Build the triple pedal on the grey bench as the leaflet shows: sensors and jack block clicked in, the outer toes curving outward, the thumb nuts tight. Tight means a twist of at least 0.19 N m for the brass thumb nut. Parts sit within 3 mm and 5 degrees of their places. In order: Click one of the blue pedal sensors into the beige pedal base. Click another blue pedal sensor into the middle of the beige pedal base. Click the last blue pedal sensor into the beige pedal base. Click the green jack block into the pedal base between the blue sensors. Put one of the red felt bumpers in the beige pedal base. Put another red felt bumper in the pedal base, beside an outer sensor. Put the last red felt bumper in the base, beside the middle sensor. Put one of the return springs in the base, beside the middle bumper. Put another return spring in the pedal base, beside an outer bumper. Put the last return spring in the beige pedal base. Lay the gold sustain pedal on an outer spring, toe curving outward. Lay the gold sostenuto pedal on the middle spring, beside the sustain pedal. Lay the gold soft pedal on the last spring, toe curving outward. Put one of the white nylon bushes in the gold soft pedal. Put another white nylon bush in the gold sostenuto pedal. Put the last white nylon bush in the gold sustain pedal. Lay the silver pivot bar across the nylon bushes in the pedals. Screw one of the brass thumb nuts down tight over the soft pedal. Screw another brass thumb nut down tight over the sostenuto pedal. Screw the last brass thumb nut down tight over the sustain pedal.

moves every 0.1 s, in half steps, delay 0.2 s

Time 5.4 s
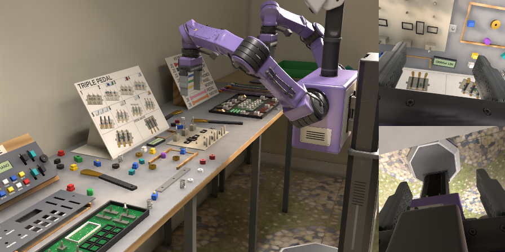C517 R587584728500600500547500588094e648557779 L506598664500600500453500412094e550553593

hold
R500496500 L500496500
R500484500e500484500 L500484500e500484500
R500466500e500466500 L500466500e500466500
R500450500e500450500 L500450500e500452500
R502440500e500444496 L502438500e502446502
R502440500e500444496 L500440500e504446502
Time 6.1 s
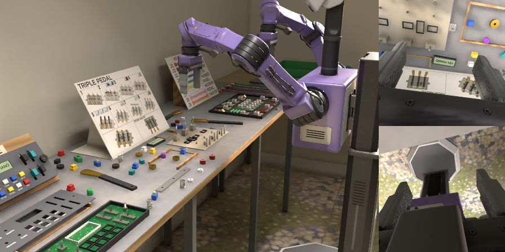C517 R586580728500600500547500588094e648552779 L505594664500600500453500412094e550548594

R500446500e500448498 L500446500e502448500
R500450500e500450500 L500450500e500450500
R500452500e500450500 L500452500e500450500
R500450500e500450500 L500450500e500450500
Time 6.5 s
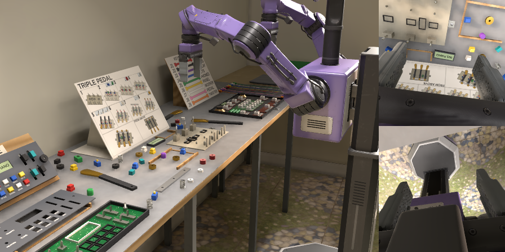C517 R587569728500600500548500588094e648542778 L505583664500600500452500412094e551538594

R500450500e500452500 L500450500e500450500
R500456500e498454502 L500456500e498454498
R500470500e497464506 L500470500e497462496
Re500480504
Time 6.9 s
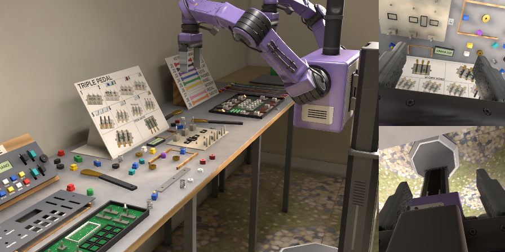C517 R587560728500600500547500588094e648533778 L505574664500600500453500412094e551529594

hold
R500500500
hold
hold
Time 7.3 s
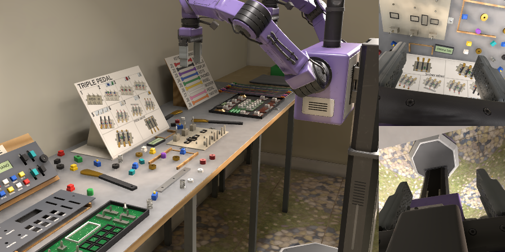C517 R587558728500600500547500588094e648531779 L505572664500600500453500412094e550526593

hold
L496508481500500500460
L491520459500498500460
L483538423500496500460
L478552397500492500475e504548418
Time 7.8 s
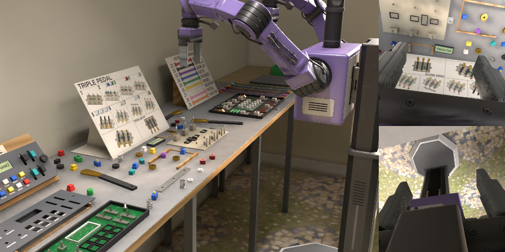C517 R587557728500600500547500588094e648531779 L505572663500600500452500412094e550527593

L472564378500490500500e507562406
L469568369500488500500e511574405
L470570365500488500500e511594407
L470570365498488500500e511614413
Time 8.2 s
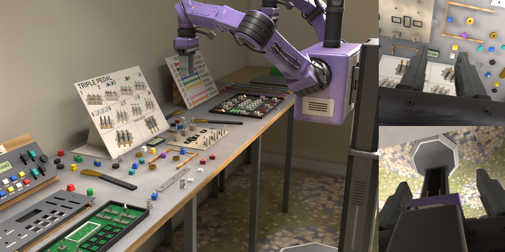C517 R587557728500600500547500588094e648531779 L501580646500600500456500410040e551534579

L470572365498486500500e513624423
L468572361498484500500e520622436
L468572361498484500500e526608449
L468570361498484500500
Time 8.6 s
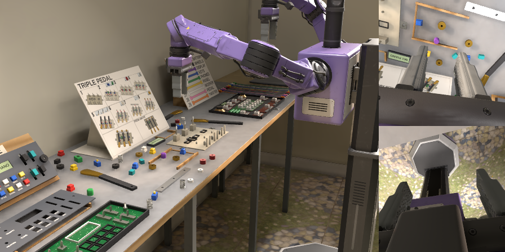C517 R587557728500600500547500588094e648531779 L495593622500600501463501407040e553554563

L468570363498484500500
L468570363498484500500
L468572361496484500500
L468572361496486500500
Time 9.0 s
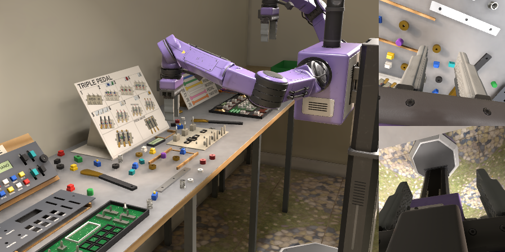C517 R587557728500600500547500588094e648531779 L489606597500600501473501404040e559573554

L468572361498486500500e517528492
L470572363498488500500
L473574374498490502500
L475572390498492502500
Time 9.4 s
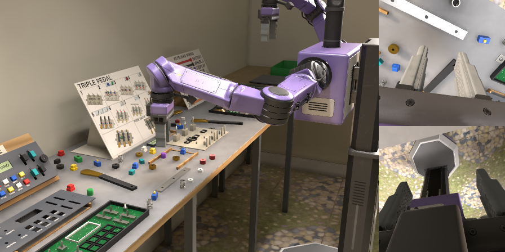C517 R587557728500600500547500588094e648531779 L483619573500600501481501402040e563582552

L483566425498494502500
L489552458
L496530483498498502500
hold
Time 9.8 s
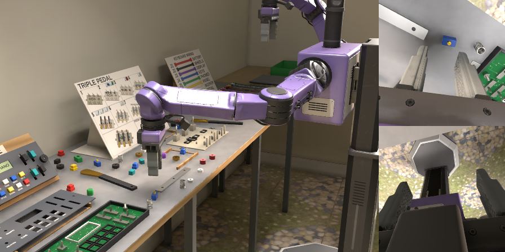C517 R586557728500600500547500588094e648531779 L479634552501600501487501401040e562581552

L498500498
hold
hold
L500516502500502500500
L500532502500504500500
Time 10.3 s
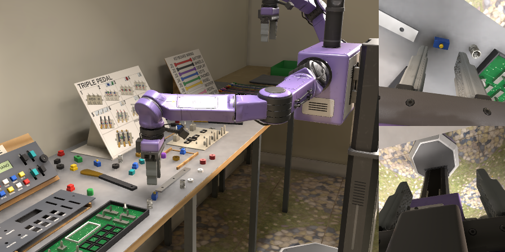C517 R587557728500600500547500588094e648531779 L478637550500600500488500401040e562581552

L500552500
L500558500500504500500
L500552498
L500536500500502502500
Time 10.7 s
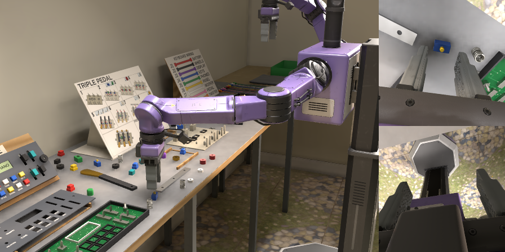C517 R587557728500600500547500588094e648531779 L478643551500600500486500401040e561580552

L500518500
hold
hold
hold
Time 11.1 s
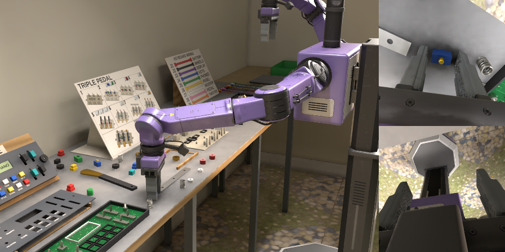C517 R587557728500600500547500588094e648531779 L478649551500600500485500401040e561580553

L500500500500500500474
hold
hold
hold
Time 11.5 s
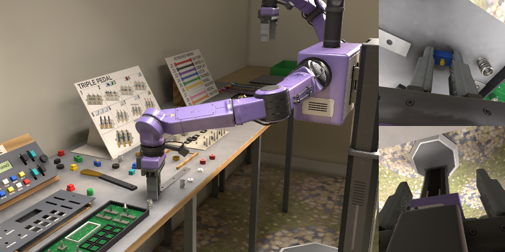C517 R587557728500600500547500588094e648531779 L478650551500600500485500401025e561580553

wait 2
L500476502
L500452504
L503422512
L507410523
L509418545
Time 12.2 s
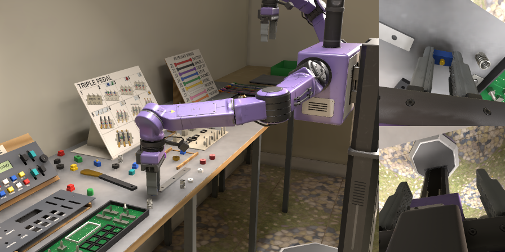C517 R587557728500600500547500588094e648531779 L478642551499600500485500401025e562582552

L512438566500502498500
L519464597500506498500
L523484626500508498500
L529496646500510498500
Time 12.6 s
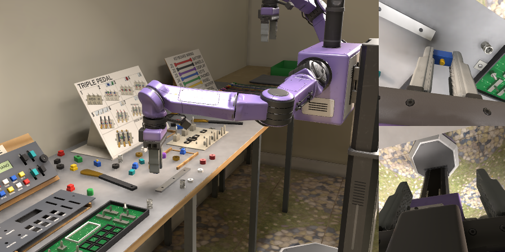C517 R587557728500600500547500588094e648531779 L480630562499600500484500401025e563583551

L529500657500510498500
L531500661502512498500
L531500661502514500500
L531502661502514500500
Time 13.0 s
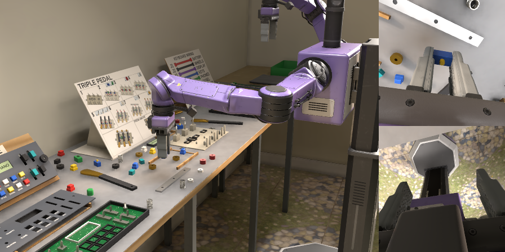C517 R587557728500600500547500588094e648531779 L485629589500600499478499403025e561578553

L531502661502514500500
L531502661502514498500
L533500661502514498500
L533502661502514498500
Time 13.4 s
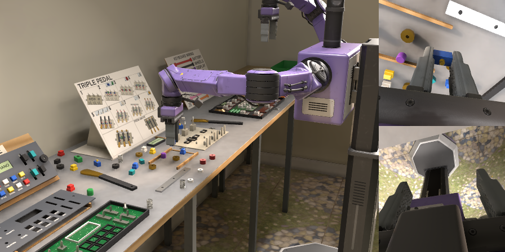C517 R587557728500600500547500588094e648531779 L491629618499600499469498405025e551565561

L531502661504512500500
L531502661504512500500
L529504659504510500500e450462617
L527514644502510500500e456478614
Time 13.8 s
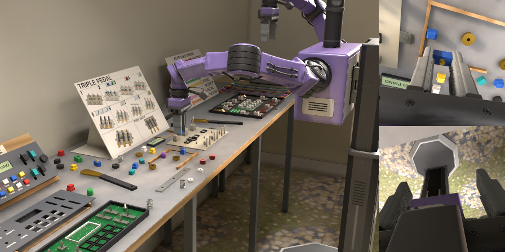C517 R587557728500600500547500588094e648531779 L496630643500600499462499407025e543554574

L525526624502508498500e465492603
L518538585e475506576
L510540548
L504530519
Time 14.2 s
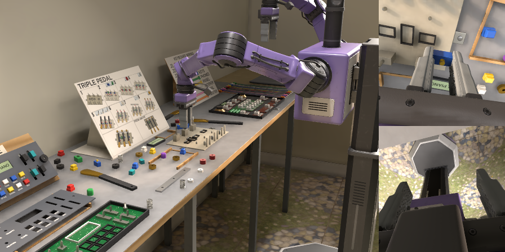C517 R587558729500600500547500588094e648531779 L501633670500600499457499410025e534549599

hold
hold
hold
L502516502500502500500
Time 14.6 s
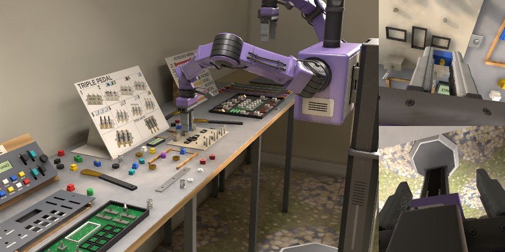C517 R587557728500600500547500588094e648531779 L502637672500600500457500410025e533550601

L502530502
L502540502
L500534502
L500524500
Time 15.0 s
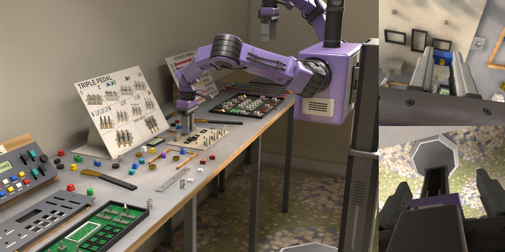C517 R587557728500600500547500588094e648531779 L502640672500600500456500410025e532551602

L500510500
hold
hold
hold
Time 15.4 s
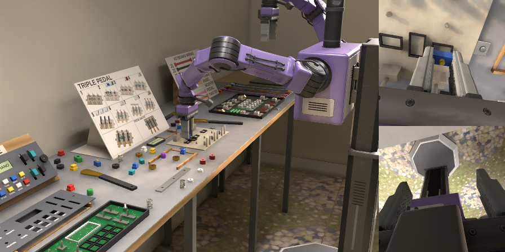C517 R587557728500600500547500588094e648531779 L502644672500600500456500410025e532553603

L500500500
L502504500
L502506500
L502510500
L500510500
L500510500
L500510500
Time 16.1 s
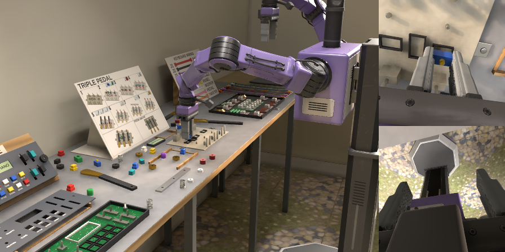C517 R587557728500600500547500588094e648531779 L502646672500600500456500410025e531553603

L500510500
L500510500
L500508500e498508496
L500506500
